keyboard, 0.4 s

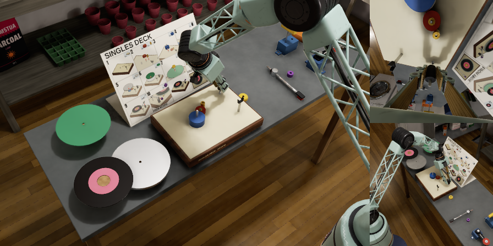R 161 1085 1127, 39 86 34, -67 1 74, 32. Camera 1207, 1 76 64, 100 -1 0

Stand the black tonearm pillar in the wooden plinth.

> a4 f3 x6
